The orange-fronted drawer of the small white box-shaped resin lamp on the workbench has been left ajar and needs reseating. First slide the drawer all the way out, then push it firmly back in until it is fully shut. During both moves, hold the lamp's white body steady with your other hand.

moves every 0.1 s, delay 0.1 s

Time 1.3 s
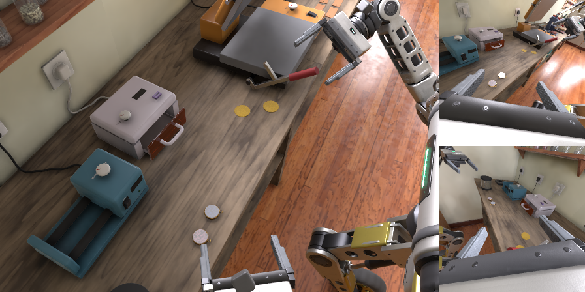C554 R555644418420531449440461570110e640671406 L509648308486540591599503514110e560682243

hold
R500497500 L500497500
R500490500e500491500 L500490500e499491500
R500482500e500482500 L500482500e501482500
R500477500e500478501 L500477500e499478500
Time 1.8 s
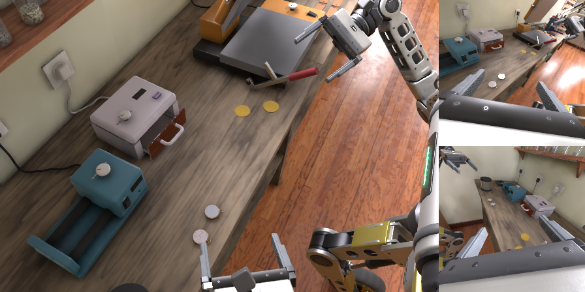C554 R555641418420531449441461570110e639670407 L509644308486540591599503514110e559681243

R500476500e500478502 L500476500e496478499
R500477500e500479502 L500477500e497479499
R500482500e500481499 L500482500e503481500
R500490500e501486495 L500490500e508485502
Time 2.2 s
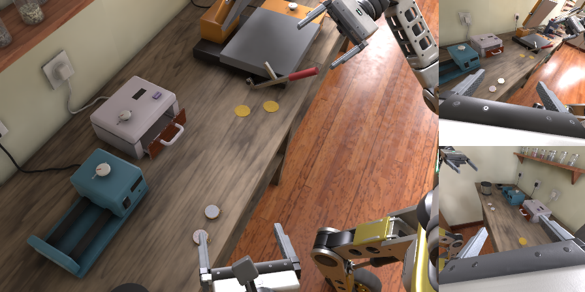C554 R555630418420531449441461570110e639660407 L510634308486540591599503514110e558671242

R500498500
hold
hold
hold
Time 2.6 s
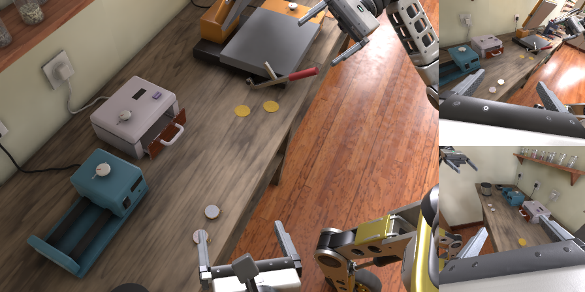C554 R555629418420531449440461570110e640656406 L509633308486540591599503514110e560667243

R499499500500500500460 L500500501500500500488
R493501498500501499460 L498503506499498500500
R485503495500503498460 L495506514499496499500
R472505491500506496460 L490510525498492498500
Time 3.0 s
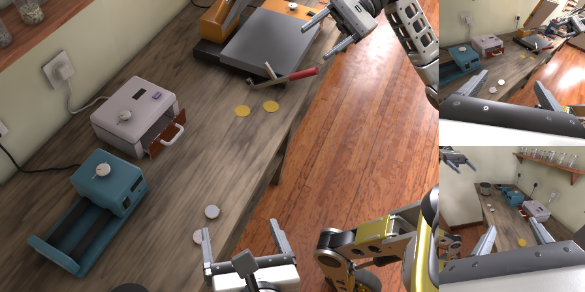C554 R553630418419532450441462571070e639656407 L509634310484540590599503516098e560667243

R460507489500508494460 L486515535497489498500
R452509489500510492460 L484518540497487498500
R449510490500511492500e474496518 L483519543497486497500e500507535
R447509493500511492500e466496517 L483519544496486497500e500505539
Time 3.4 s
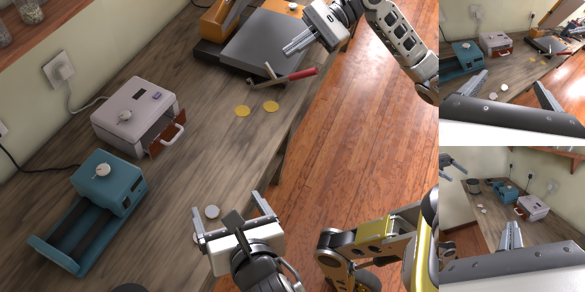C554 R534633413417540461447467578000e634655411 L503641325471545585595500532098e560669251

R446509496500511492500e459495516 L483520544496486497500e501503540
R446509499500511492500 L483520544496486497500e503501540
R449509501499511493500 L485518542497487497500e489498524
R464506502500508495500 L490510531498491499500e467494492
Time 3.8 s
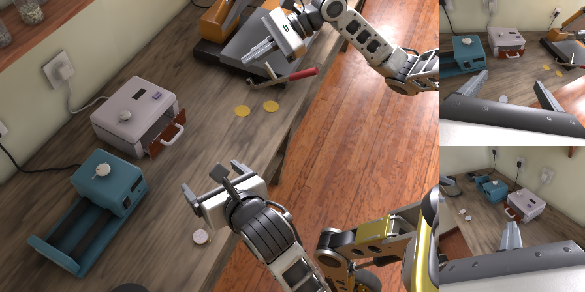C554 R511637411418550474456473586000e616653418 L495649345457551574586498551098e560671269

R481503502500504497500 L494506515499495500500e452488468
R489501502500503499500 L498503510500497499500e444478462
R489502502500502499500 L499503511500498499500e439468465
R489503502500502498500 L497505509499498499500e437457470
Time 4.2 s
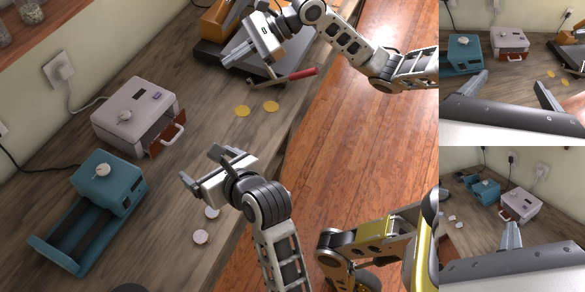C554 R502639411418554479461475589000e606652418 L493651353452552570582498558098e541665260

R489502502500502498500 L499503511e435445479
R490502501500502499500 L496505508499497499500e438434486
R490503502500503499500 L495507506499496498500e448431496
R489502502500502498500 L496506507499497498500e458433506
